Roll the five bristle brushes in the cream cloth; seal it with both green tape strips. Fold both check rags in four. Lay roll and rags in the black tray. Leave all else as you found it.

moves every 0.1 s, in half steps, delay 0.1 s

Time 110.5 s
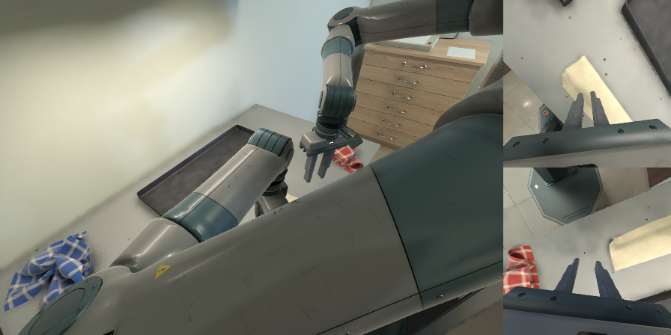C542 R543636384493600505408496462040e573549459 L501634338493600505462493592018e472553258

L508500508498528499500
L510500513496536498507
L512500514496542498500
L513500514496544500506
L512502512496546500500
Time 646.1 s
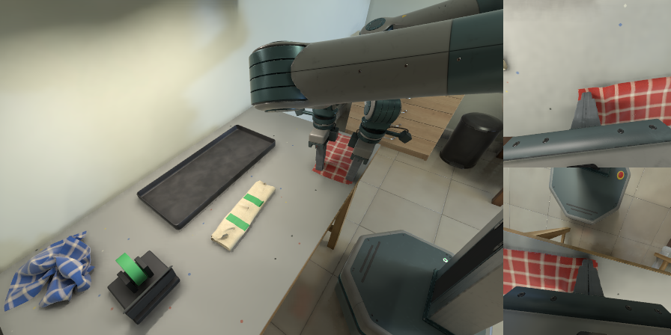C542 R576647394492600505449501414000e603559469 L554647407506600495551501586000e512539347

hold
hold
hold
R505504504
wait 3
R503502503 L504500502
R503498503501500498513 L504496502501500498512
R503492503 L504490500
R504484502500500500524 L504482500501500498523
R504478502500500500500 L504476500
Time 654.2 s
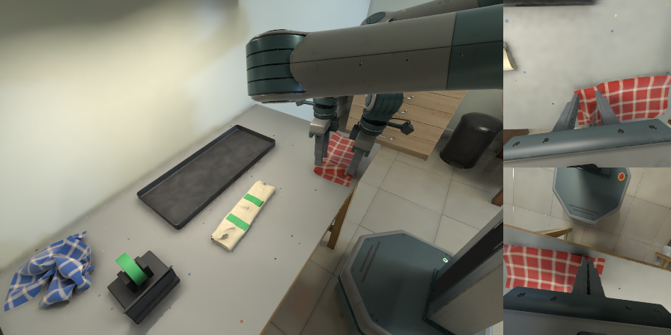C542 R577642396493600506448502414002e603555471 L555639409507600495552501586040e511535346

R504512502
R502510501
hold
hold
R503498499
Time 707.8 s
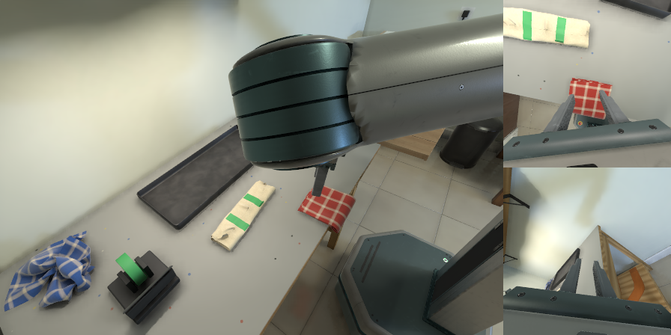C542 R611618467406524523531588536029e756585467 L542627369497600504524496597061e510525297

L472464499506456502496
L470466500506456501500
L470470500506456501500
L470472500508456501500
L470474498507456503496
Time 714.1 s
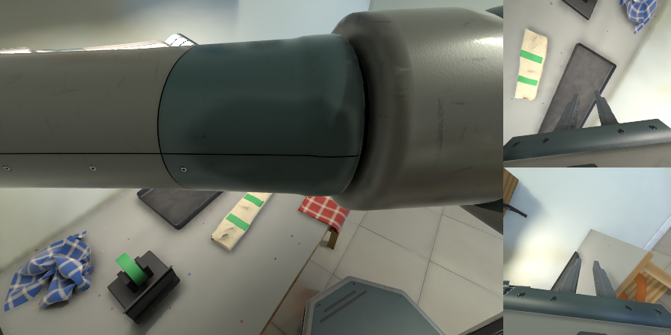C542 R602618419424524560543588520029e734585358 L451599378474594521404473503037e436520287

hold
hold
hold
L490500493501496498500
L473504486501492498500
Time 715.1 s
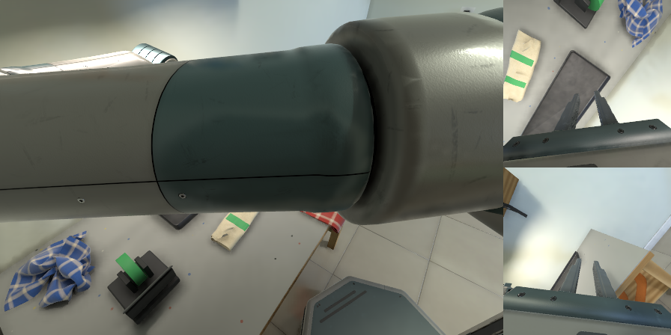C542 R601618419424524560543588520029e733585358 L436603372477595518403478489037e436522279

L396520458502468490500e502502466
L395522457502468490500e502500475
L395522457502468490500
L395526457502466490500
L396528458501466492500
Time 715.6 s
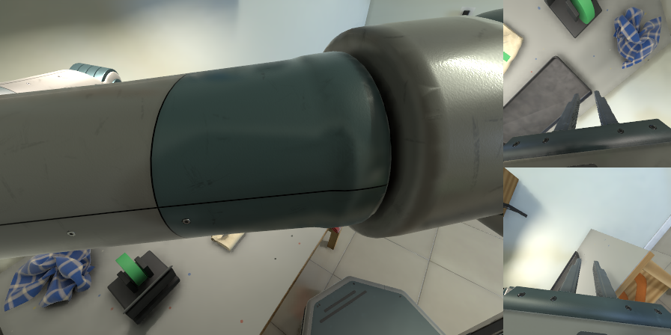C542 R601618419424524560543588520029e734585358 L413608362481597514407487465037e437522271

L398530458501466492500
L399532456501468492503
L400538459501466492500
L404544461503466493497
L407552462502466494500e497520538
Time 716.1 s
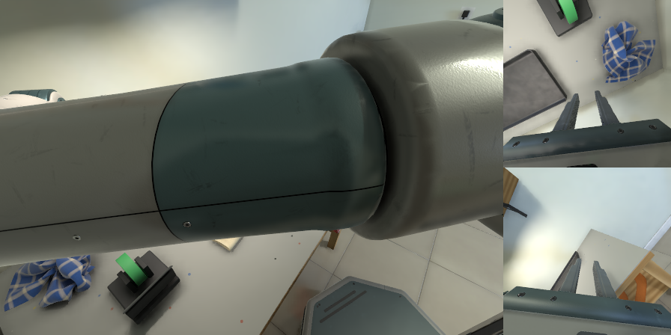C542 R601618419424524560543588520029e734585358 L391616353485598511418494442040e437525271

L411558464502468494500e497526547
L417564471500472496500e501532564
L426566475500476496500e502542571
L446558483499484497500
L465544489501490498500
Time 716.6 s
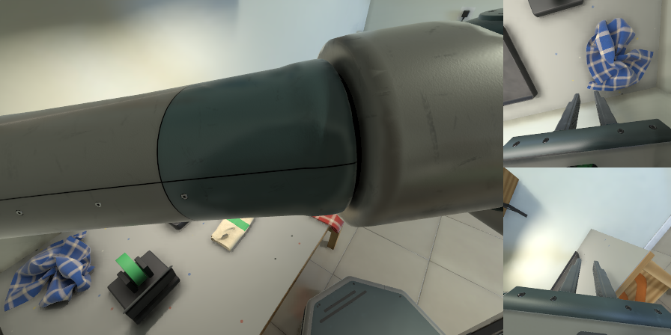C542 R601618419424524560543588520029e733585358 L372630346489599509433499426035e436531282

L485522496
L496508498499498502500
L501500498
hold
hold
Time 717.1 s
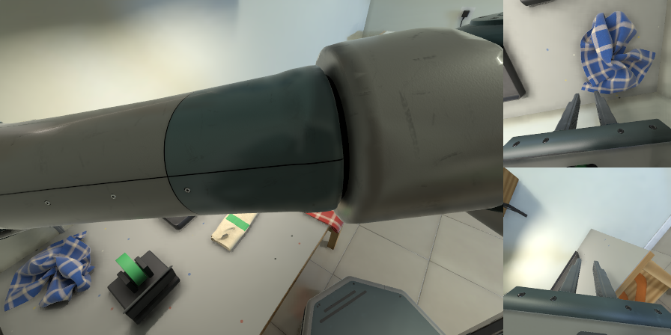C542 R601618419424524560543588520029e733585358 L369634345489599508435499424035e437536288

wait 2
L502496501
hold
L504494502
hold
L503496499
hold
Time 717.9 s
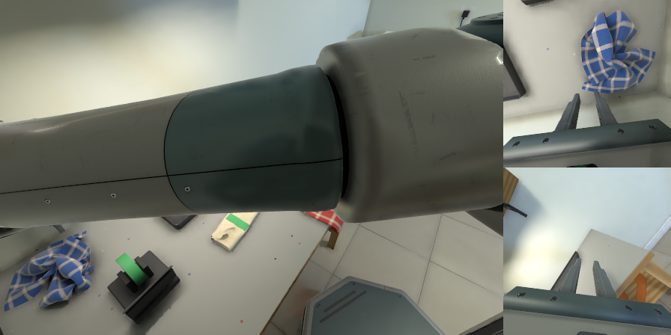C542 R601618419424524560543588520029e733585358 L369634345489599508435499424035e437536288

hold
L501502498500502500500
L498506499499504497504
L496518498497508497500
L494526499497510497500
L493536497494510498500
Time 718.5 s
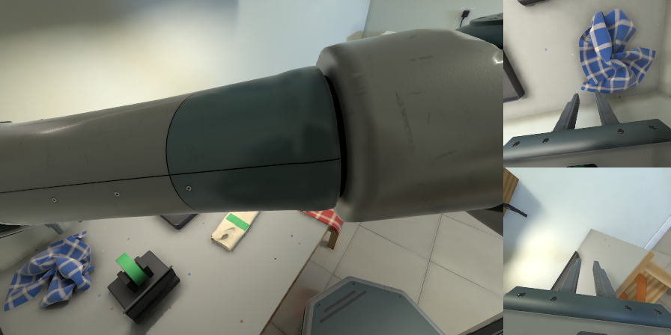C542 R601618419424524560543588520029e733585358 L368636345490599508433499425039e437538291

L493538497496510498500
L495538496496508498500
L498536495498506499500
L501528498498504499500
L502520496
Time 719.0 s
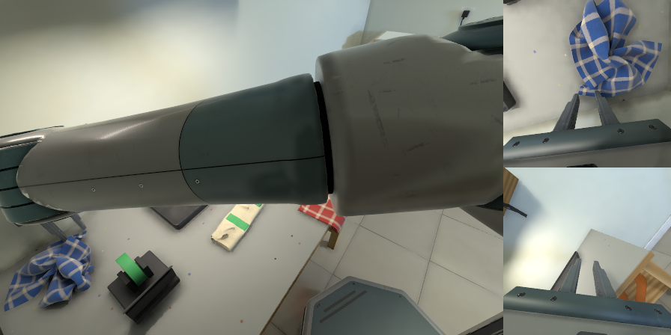C542 R601618419424524560543588520029e733585358 L367644345493600506428499430039e440546301

hold
hold
hold
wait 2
L501498498
hold
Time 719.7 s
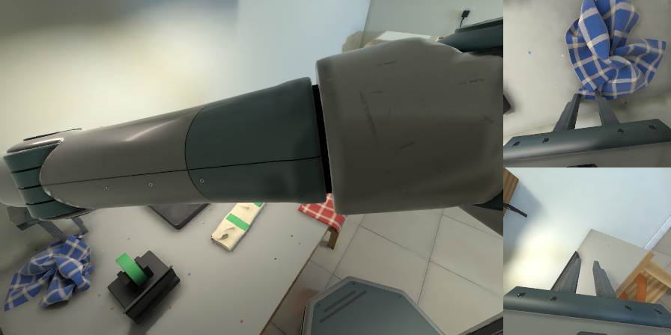C542 R601618419424524560543588520029e733585358 L366647344493600505428499431039e441548304

hold
hold
L503496497
hold
hold
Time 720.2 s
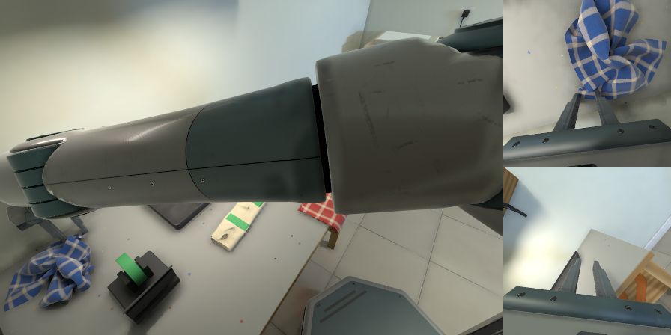C542 R601618419424524560543588520029e733585358 L366647344493600505428499431039e442549304

hold
L503498499
L503502499
L503506499
L503508499
L503510499
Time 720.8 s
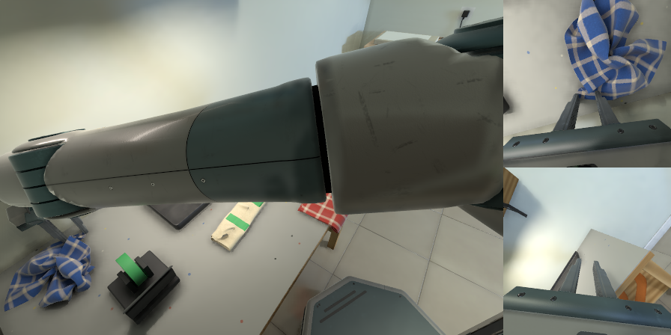C542 R601618419424524560543588520029e733585358 L366648344493600505428499431039e442549305

L503508499
L503506499500500500492
L501506498
L500506496499500502492
hold
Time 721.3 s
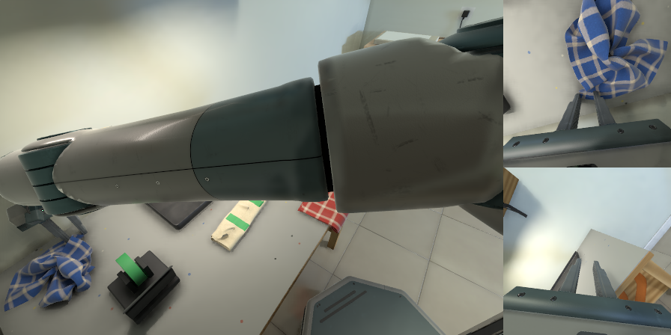C542 R601618419424524560543588520029e733585358 L366648344494600506428499431031e442550306

L498506495499502502495
L498506495
L498506495500500500495
L496506494
L496506494499500502494
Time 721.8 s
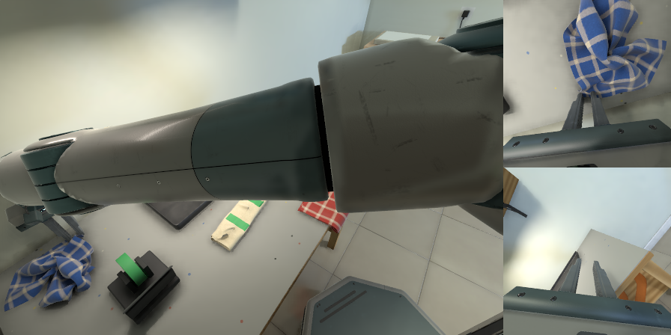C542 R601618419424524560543588520029e733585358 L366648344493600506427499431018e443551307

L497504492
L499506493499500502496
L496506494
L496506494500500500497
L498504495
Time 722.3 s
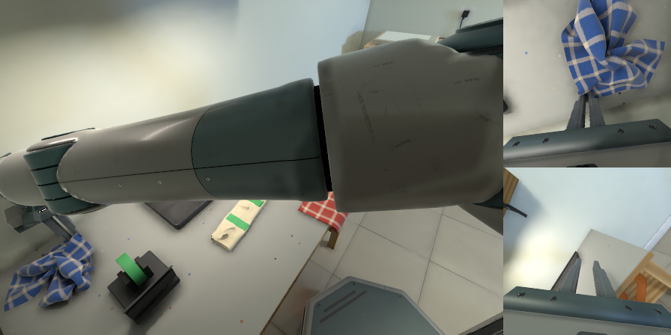C542 R601618419424524560543588520029e733585358 L365648343493600506428499431009e443551308

L500506496499500502495
L498506495499500502500
hold
L500504496
hold
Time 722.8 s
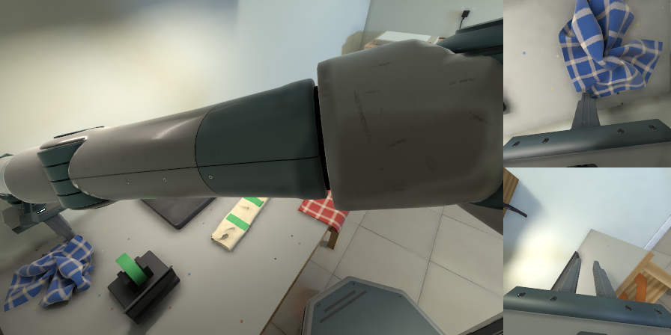C542 R601618419424524560543588520029e733585358 L365648343493600506428499431000e444552311

L500506496
hold
hold
hold
hold
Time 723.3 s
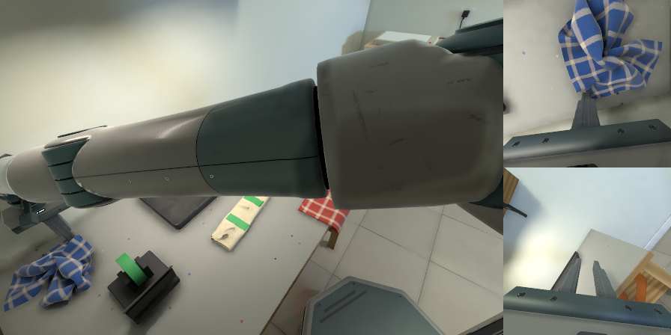C542 R601618419424524560543588520029e733585358 L364648342493600506428499431000e444553311

L501494498499500502514
L502482494
L507460490
L512438483502500501513
L520424474504498502500
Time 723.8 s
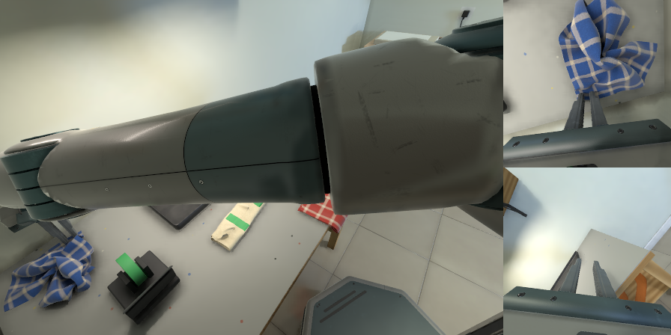C542 R601618419424524560543588520029e733585358 L364644341492600505428498431026e441548303

L527422464505496504511
L534432451505494504500
L541444441505492504508
L546458435506492502500
L550468430506492502506
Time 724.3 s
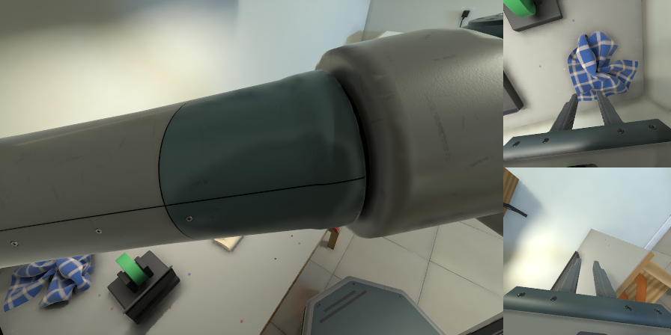C542 R601618419424524560543588520029e733585358 L371630332488599507431497428046e437534276

L552478429506494502500
L552486431506494502500
L543490445
L533494460503496499500
L518496477
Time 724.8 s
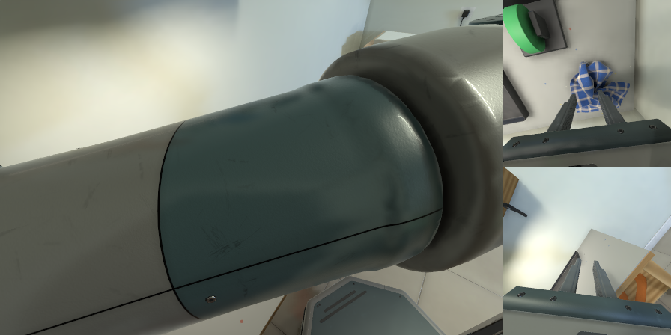C542 R601618419424524560543588520029e733585358 L381627318486598510434498425052e441527253

L509498489501498498505
hold
hold
L503496499500500500497
hold
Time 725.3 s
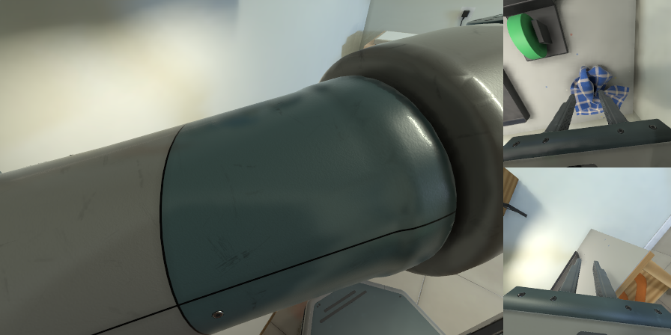C542 R601618419424524560543588520029e733585358 L382627317486599510435499424057e442527250

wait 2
L503504499
L505512498
L506526496
L509536493
L509546493
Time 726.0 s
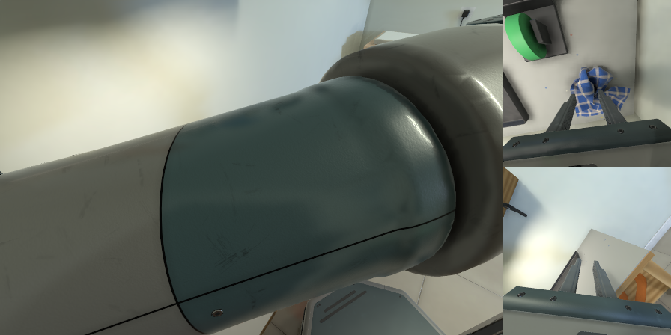C542 R601618419424524560543588520029e733585358 L383629316486599510435499424054e442527250

L511548494
L509550495
L508546497
L506538496
L505524498e497500512
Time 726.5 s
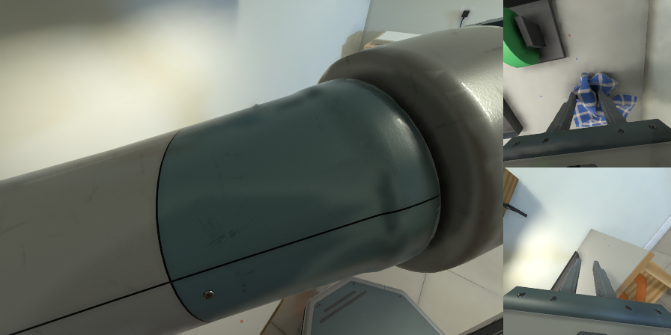C542 R601618419424524560543588520029e733585358 L384640315486599510435499424054e441530253

L503512497e499498506
hold
hold
hold
L502496501500500500492
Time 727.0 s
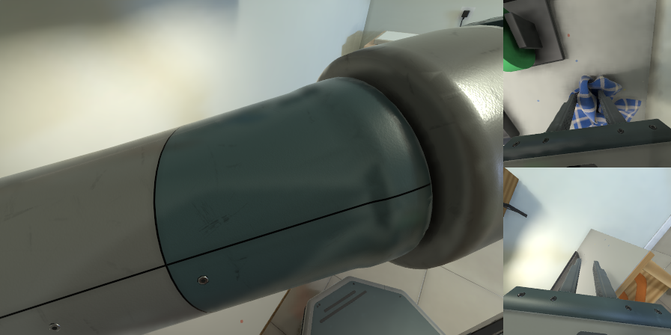C542 R601618419424524560543588520029e733585358 L385643315486599510435499424054e441530254

hold
L502496501500500500503
hold
L503498499499500502490
hold
hold
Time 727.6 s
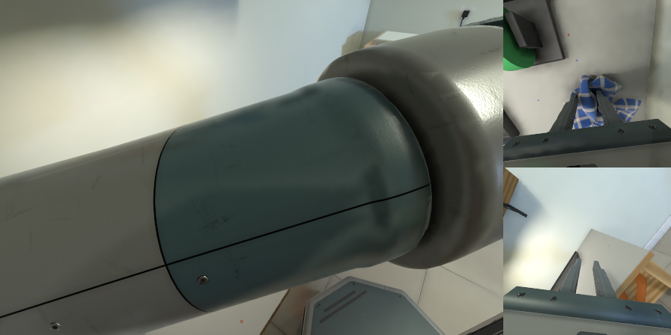C542 R601618419424524560543588520029e733585358 L384643315486599510435499424046e440530254

hold
hold
hold
L501496498500500500490
L501496498500500500490
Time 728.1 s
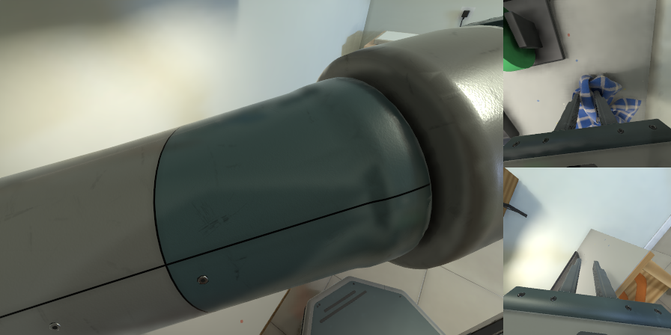C542 R601618419424524560543588520029e733585358 L385643315486598510435498424036e440530254

L503496499502500501493
hold
hold
L502496501500500500500
L502496501500500500490
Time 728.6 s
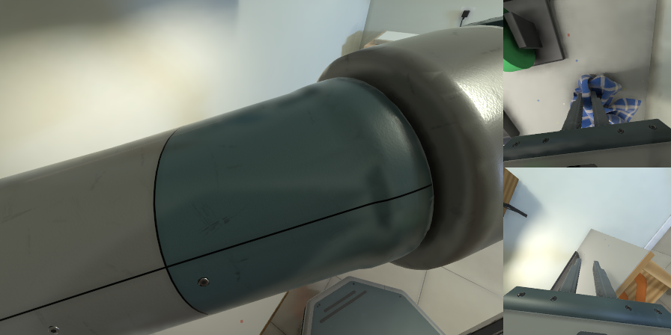C542 R601618419424524560543588520029e733585358 L385643315486598511435499424019e441530254

hold
hold
L501498498500500500494
hold
hold
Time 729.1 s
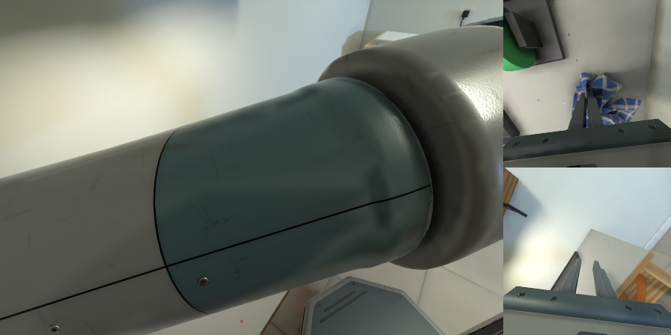C542 R601618419424524560543588520029e733585358 L384643315486598511435499424005e441530254

hold
L503496499
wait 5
L503488503
L503476508
L502452516498502499500
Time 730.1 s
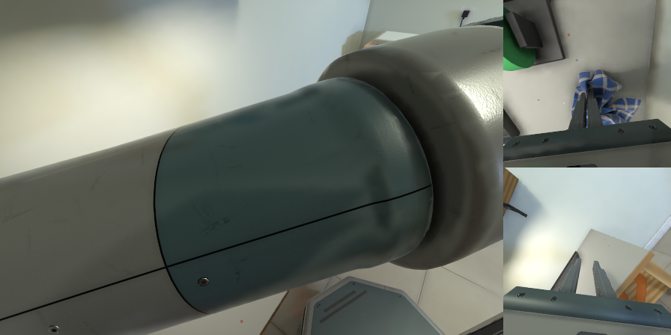C542 R601618419424524560543588520029e733585358 L384642316486598511435499424004e441530254

L503434523496504498500
L505420533
L510416537498506499500
L511416540
L514416543500506500500
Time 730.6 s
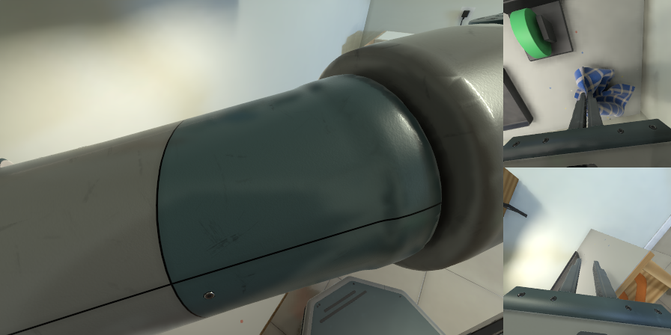C542 R601618419424524560543588520029e733585358 L385628322487599509433498426004e441528253

L516420548499506502500
L521424553501508503500
L526428557503508503500
L532430557502508505500
L538434558502508505500
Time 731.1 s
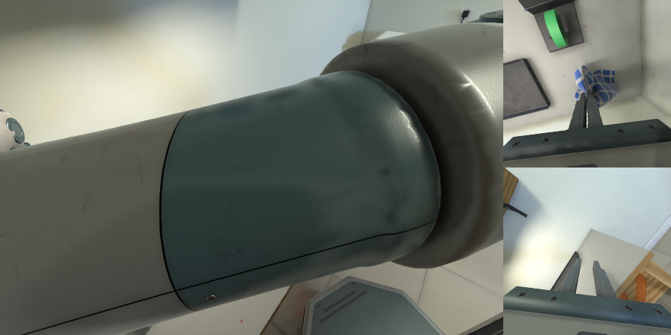C542 R601618419424524560543588520029e733585358 L388612333486598511429498429004e440525254

L543438556503510508500
L551444554505510509500
L558448551504510511500e497488507
L566456548504510511500e495488507
L573460547504512511500
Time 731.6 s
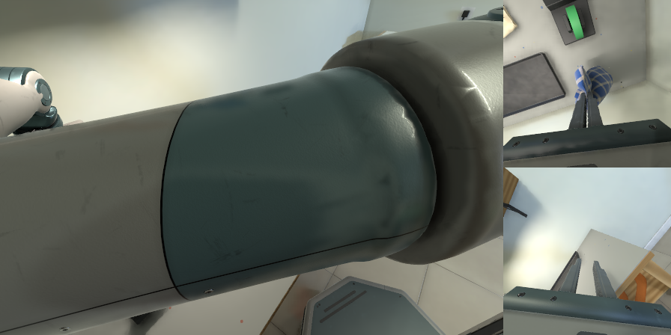C542 R601618419424524560543588520029e733585358 L398599345480597514425494435004e440523256

L578466542506512511500
L581468535506514511500
L582470527504514511500
L585470519504514511500
L587468511502512510500
